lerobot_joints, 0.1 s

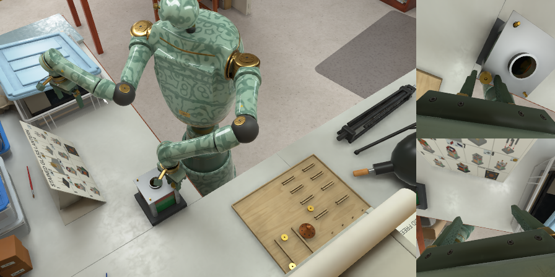R joints 80 -23 63 109 33 152 35, 408 -398 1122, 0 0 -100, 0 -100 0, 110. L joints 99 30 -116 96 -111 78 31, 467 148 957, -1 0 -100, -21 -98 0, 38. Torso joints 395. Base. Camera 1028 661 2142, -54 -33 -77, -50 87 -2
{"right_j1.pos": 80.3, "right_j2.pos": -23.4, "right_j3.pos": 62.9, "right_j4.pos": 109.2, "right_j5.pos": 32.9, "right_j6.pos": 151.6, "right_j7.pos": 35.5, "right_grip.pos": 100, "left_j1.pos": 98.5, "left_j2.pos": 30.1, "left_j3.pos": -115.8, "left_j4.pos": 96.5, "left_j5.pos": -110.8, "left_j6.pos": 78.0, "left_j7.pos": 31.2, "left_grip.pos": 35, "t1.pos": 395.2, "forward.pos": 0.0, "left.pos": 0.0, "turn_left.pos": 0.0}

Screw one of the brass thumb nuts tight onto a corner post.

{"right_j1.pos": 80.2, "right_j2.pos": -23.4, "right_j3.pos": 62.9, "right_j4.pos": 109.2, "right_j5.pos": 32.9, "right_j6.pos": 151.6, "right_j7.pos": 35.5, "right_grip.pos": 100, "left_j1.pos": 97.2, "left_j2.pos": 30.8, "left_j3.pos": -114.0, "left_j4.pos": 96.7, "left_j5.pos": -112.6, "left_j6.pos": 79.3, "left_j7.pos": 58.4, "left_grip.pos": 35, "t1.pos": 395.2, "forward.pos": 0.0, "left.pos": 0.0, "turn_left.pos": 0.0}
